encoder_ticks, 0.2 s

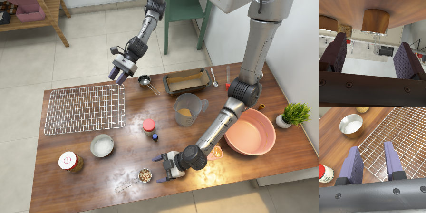R joints 9 9 -42 101 -24 -42 -139, 516 -4 195, 88 29 -37, 30 -95 -3, 36. L joints 9 22 7 68 64 -42 122, 563 414 72, 75 -30 -59, 36 93 0, 76. Torso joints 489. Base. Camera 622 520 896, -25 -38 -89, -83 56 -1
2153,2150,1576,3197,1779,1575,465,36,2155,2298,2123,2825,2780,1565,3438,76,489,0,0,2048

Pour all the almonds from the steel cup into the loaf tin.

2152,2149,1576,3197,1779,1575,465,36,2160,2295,2123,2815,2779,1572,3432,76,489,0,0,2048
